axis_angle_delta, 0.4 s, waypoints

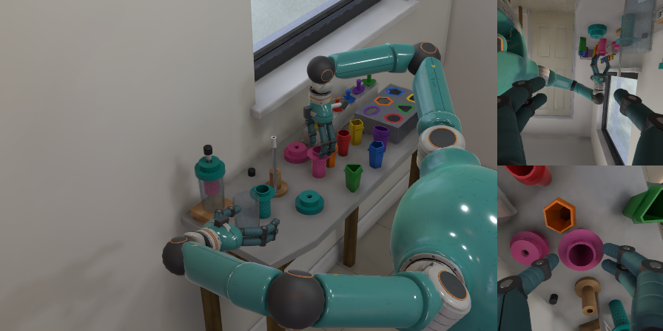R 427 -357 904, 1 0 -100, -66 75 0, 54, tips 0 -36 146, 12 36 147, -12 36 147. L 461 106 1009, -32 -91 -27, 94 -34 0, 86, tips 0 52 146, 12 -51 147, -12 -51 147. Base. Camera 73 1164 1972, 28 -76 -59, -95 -32 -5

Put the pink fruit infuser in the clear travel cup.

right position: 0.0 0.0 -0.9; rotation: 0.02 -0.94 -0.34 0.1; gripper: 4.0; thumb: 0.0 0.8 0.0; index: 0.0 -0.7 0.0; middle: 0.0 -0.8 0.0
left position: 0.0 0.0 0.0; gripper: 8.7; thumb: 0.0 0.1 0.0; index: 0.0 0.0 0.0; middle: 0.0 0.0 0.0
base: 0.0 0.0 0.0
